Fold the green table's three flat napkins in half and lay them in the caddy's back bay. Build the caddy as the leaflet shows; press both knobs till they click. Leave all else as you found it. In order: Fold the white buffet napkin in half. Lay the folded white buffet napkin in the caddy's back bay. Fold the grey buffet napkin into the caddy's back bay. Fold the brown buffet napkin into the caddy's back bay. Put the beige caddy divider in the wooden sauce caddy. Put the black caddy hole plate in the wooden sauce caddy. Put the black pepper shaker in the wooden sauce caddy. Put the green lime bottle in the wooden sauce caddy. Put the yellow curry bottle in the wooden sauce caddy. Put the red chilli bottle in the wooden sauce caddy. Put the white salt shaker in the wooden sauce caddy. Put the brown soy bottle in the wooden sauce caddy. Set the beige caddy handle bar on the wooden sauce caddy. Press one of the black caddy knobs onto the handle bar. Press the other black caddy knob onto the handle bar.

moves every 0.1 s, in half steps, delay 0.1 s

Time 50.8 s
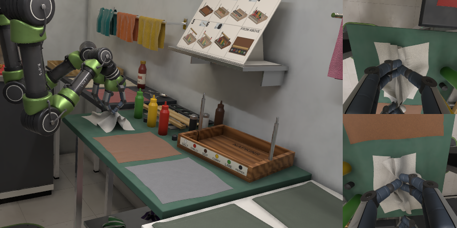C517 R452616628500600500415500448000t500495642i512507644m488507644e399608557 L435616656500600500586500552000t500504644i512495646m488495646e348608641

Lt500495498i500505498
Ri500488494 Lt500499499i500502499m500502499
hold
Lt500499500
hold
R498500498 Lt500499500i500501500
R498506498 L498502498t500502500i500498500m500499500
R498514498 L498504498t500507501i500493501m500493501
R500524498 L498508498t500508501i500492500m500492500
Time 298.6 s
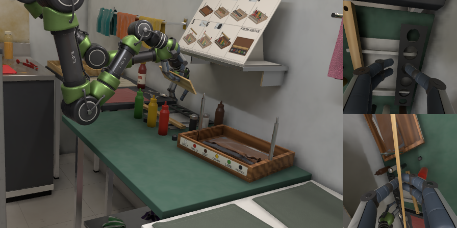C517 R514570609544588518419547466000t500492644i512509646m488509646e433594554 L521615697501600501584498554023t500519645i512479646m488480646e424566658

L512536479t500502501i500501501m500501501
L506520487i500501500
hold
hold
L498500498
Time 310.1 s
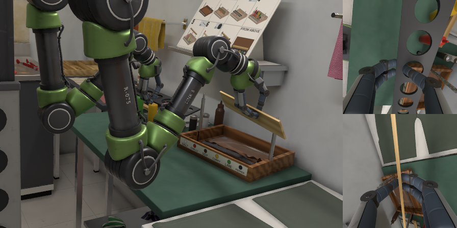C517 R568570505543588518418547467000t500492644i512509646m488509646e487594452 L492589583511599512569483571008t500512644i512487646m488487646e418597534

B499480500
B499489500
hold
hold
hold
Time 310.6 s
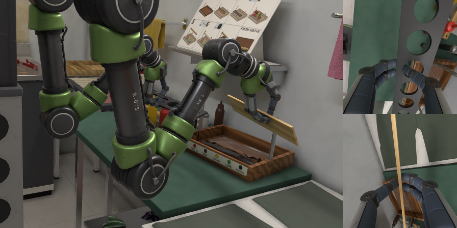C517 R572570497543588518418547467000t500492644i512509646m488509646e491594443 L496589575511599512569483571008t500512644i512487646m488487646e423597526

hold
hold
hold
R498502513498498502500t500517492
R498504529497496505500
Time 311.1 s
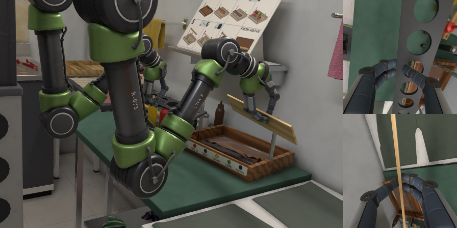C517 R572570497543588518418547467000t500492644i512509646m488509646e491594443 L496589575512599512569483571008t500512644i512487646m488487646e422597526

R498508553494492509500
R500514569492490512500
R498520582491488514500
R499522586491488514500
R497524588491488516500
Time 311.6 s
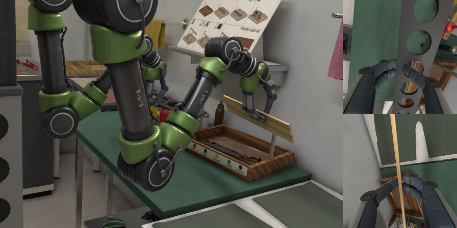C517 R572573507537591516417541461000t500491645i512508646m488509646e495592449 L496589575512599512569483571008t500512644i512487646m488487646e422597526

R497526588491488516500
R495528587491488516500
R493532587491488516500
R492534585491488516500
R492536583491488514500
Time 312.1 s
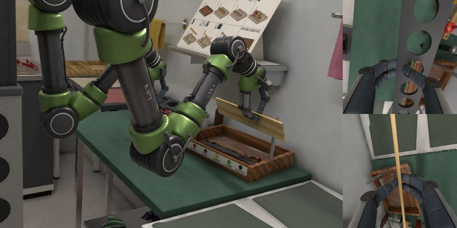C517 R572578524526596512417529452000t500491645i512508646m488509646e501588460 L496589575512599512569483571008t500512644i512487646m488487646e422597526

R492538581493488514500
R491542579493488514500
R491546579493486514500
R495546578493486514500
R497550576493486514500
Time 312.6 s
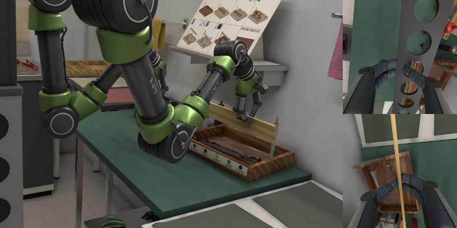C517 R570586540516598508419518444000t500491645i512508646m488508646e504583468 L496589575512599512569483571008t500512644i512487646m488487646e422597526

R499552576493486514500
R500554571493484514500
R503558567494486513500
R505558556494488511500
R507554544496494509500
